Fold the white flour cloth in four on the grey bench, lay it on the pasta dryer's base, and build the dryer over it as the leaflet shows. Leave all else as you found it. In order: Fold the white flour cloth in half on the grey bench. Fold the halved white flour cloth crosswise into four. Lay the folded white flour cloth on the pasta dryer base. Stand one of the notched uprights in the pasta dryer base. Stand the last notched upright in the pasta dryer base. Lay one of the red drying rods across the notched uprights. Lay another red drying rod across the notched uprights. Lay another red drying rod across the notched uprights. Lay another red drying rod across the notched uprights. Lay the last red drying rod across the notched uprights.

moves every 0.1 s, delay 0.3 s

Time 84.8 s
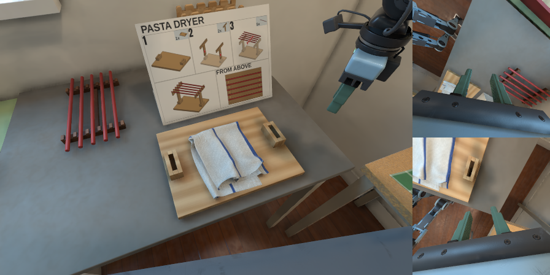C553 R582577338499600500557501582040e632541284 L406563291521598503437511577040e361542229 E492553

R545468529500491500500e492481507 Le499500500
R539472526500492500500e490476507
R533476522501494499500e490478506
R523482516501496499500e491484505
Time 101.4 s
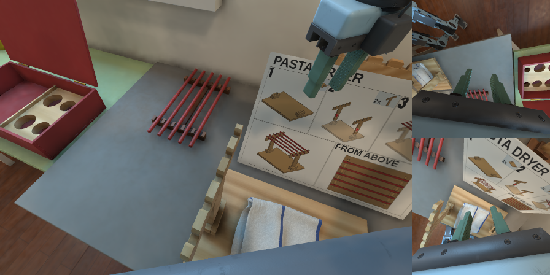C553 R557556322501600503591498541040e624522287 L406562290521598503437511577040e361542228 E492553

R550499538502477498500
R549502537502481498500
R547505535502486498500
R546507534502488499500
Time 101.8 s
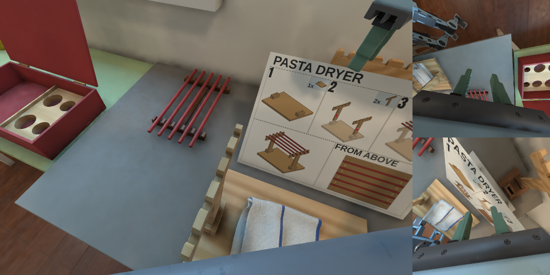C553 R579554338502600504571496571040e629526284 L406562291521598503437511577040e361542228 E492553

R546507534502488499500
R545507533501488498500e494500506
R542507532502489498500e491497510
R532505526502491498500e491497508
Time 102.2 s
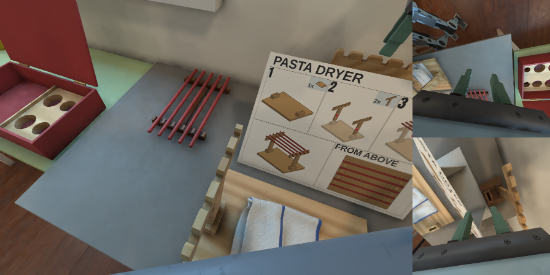C553 R600556352502600506554494584040e630528284 L406562291521598503437511577040e361542228 E492553

R522504518502494498500
R511502510501497499500
R503501504
hold
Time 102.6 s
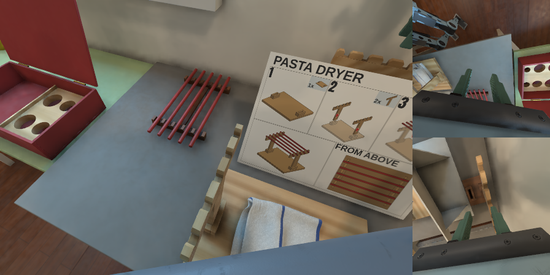C553 R617559363503600507541492591040e626527287 L406562290520598503437511577040e361542228 E492553

hold
hold
hold
R500512503498500501500
